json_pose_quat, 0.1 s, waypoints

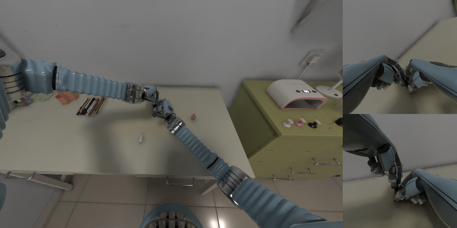R 637 111 23, 19 75 -64, 98 -18 8, 0, tips 18 73 128, 17 108 128, 7 65 80, -9 64 58, -22 62 51. L 639 118 69, 0 1 -100, -99 14 0, 5, tips 16 -78 126, 26 -100 127, 7 -100 127, -9 -62 60, -21 -62 52. Camera 154 3 510, 67 2 -74, 3 -100 0
{"right": {"position": [0.637, 0.111, 0.023], "rotation": [0.242, -0.683, -0.594, -0.349], "gripper": 0.000, "thumb": [0.018, 0.073, 0.128], "index": [0.017, 0.108, 0.128], "middle": [0.007, 0.065, 0.080], "ring": [-0.009, 0.064, 0.058], "little": [-0.022, 0.062, 0.051]}, "left": {"position": [0.639, 0.118, 0.069], "rotation": [0.005, -0.658, 0.753, 0.005], "gripper": 0.005, "thumb": [0.016, -0.078, 0.126], "index": [0.026, -0.100, 0.127], "middle": [0.007, -0.100, 0.127], "ring": [-0.009, -0.062, 0.060], "little": [-0.021, -0.062, 0.052]}}

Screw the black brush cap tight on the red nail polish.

{"right": {"position": [0.637, 0.112, 0.023], "rotation": [0.240, -0.682, -0.594, -0.352], "thumb": [0.018, 0.091, 0.122], "index": [0.020, 0.086, 0.123], "middle": [0.007, 0.064, 0.076], "ring": [-0.010, 0.064, 0.058], "little": [-0.022, 0.062, 0.050]}, "left": {"position": [0.638, 0.117, 0.069], "rotation": [-0.002, -0.505, 0.863, 0.002], "gripper": 0.000, "thumb": [0.017, -0.089, 0.122], "index": [0.024, -0.093, 0.125], "middle": [0.006, -0.093, 0.125], "ring": [-0.010, -0.063, 0.059], "little": [-0.021, -0.062, 0.051]}}
